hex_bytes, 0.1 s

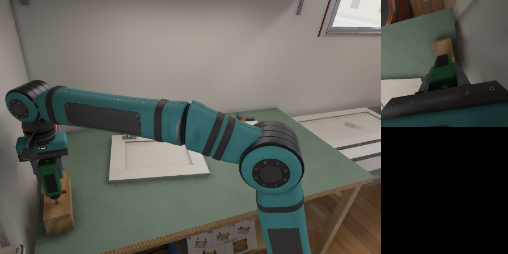R -345 514 564, 0 100 0, -93 0 -38, 42. Base. Camera 1512, 4 50 86, 100 -8 0

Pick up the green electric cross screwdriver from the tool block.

800800800800800800B5E800800800
